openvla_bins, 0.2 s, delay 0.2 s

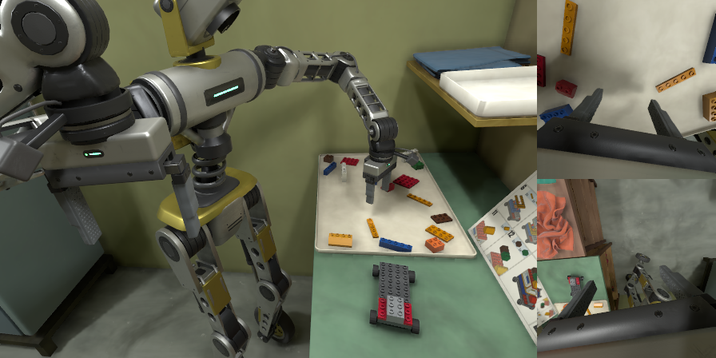R -146 56 348, 10 86 50, -99 8 7, 110. L 337 43 936, 11 86 50, -72 41 -55, 80. Base. Camera 609, -10 -86 -51

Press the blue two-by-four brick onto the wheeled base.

128 128 128 128 128 128 255 136 112 159 125 108 116 185 128 128 128
